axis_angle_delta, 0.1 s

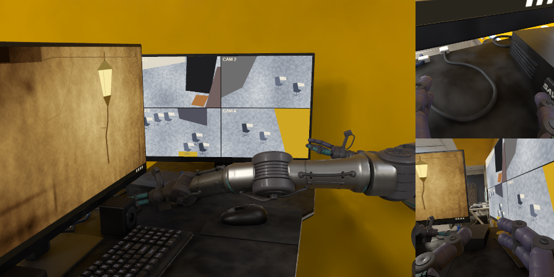R 332 113 154, 72 64 26, 67 -75 0, 22, tips 0 -17 96, 8 16 97, -8 16 96. L 489 545 31, 87 35 -36, 33 -94 -10, 83, tips 0 50 96, 8 -50 96, -8 -49 96. Camera -493 910 413, 85 -49 -21, -50 -87 -1

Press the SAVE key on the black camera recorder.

right position: 0.0 0.0 0.0; gripper: 2.2; thumb: 0.0 0.0 0.0; index: 0.0 0.0 0.0; middle: 0.0 0.1 0.0
left position: 0.0 -0.1 0.0; rotation: -0.62 -0.77 -0.12 0.1; thumb: 0.0 0.0 0.0; index: 0.0 0.0 0.0; middle: 0.0 0.0 0.0
